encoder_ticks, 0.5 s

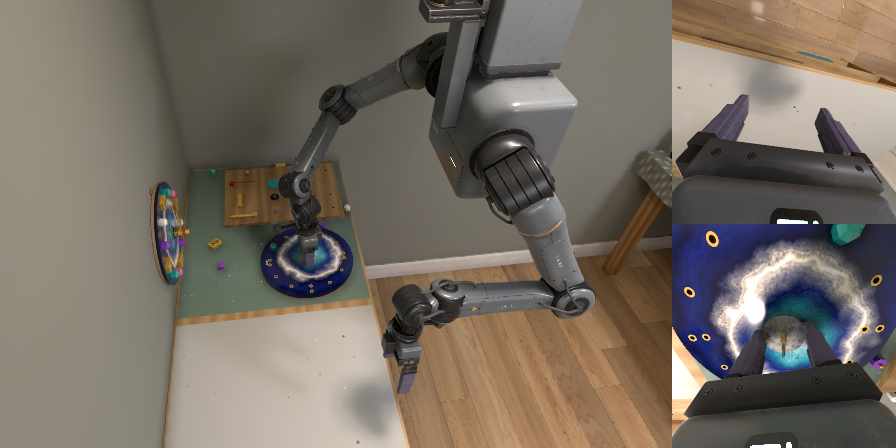R joints 50 29 -90 80 -62 -30 -54, 405 -151 32, 0 0 -100, 13 -99 0, 54. L joints -37 10 6 134 11 -93 -6, 246 348 171, 9 18 -98, -7 98 18, 94. Torso joints 777. Base. Camera 499 887 1233, -12 -69 -71, -99 15 3
2615,2374,1023,2959,1343,1703,1438,54,1631,2160,2112,3575,2176,990,1984,94,777,0,0,2048

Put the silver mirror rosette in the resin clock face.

2615,2373,1022,2958,1343,1703,1437,72,1631,2160,2112,3575,2176,990,1984,94,777,0,0,2048
